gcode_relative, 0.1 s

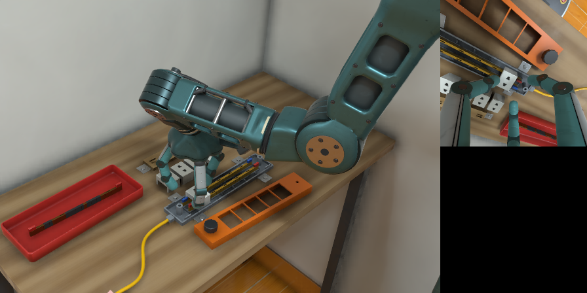R 397 82 52, 0 2 -100, -4 100 2, 57, tips 0 -37 152, 32 18 153, -32 19 153. Base. Camera -174 577 733, 57 -56 -61, -67 -74 5

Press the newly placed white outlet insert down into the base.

G91 G1 X0.1 Y5.5 Z-3.1 A-0.2 B0.0 C0.0 S56.9
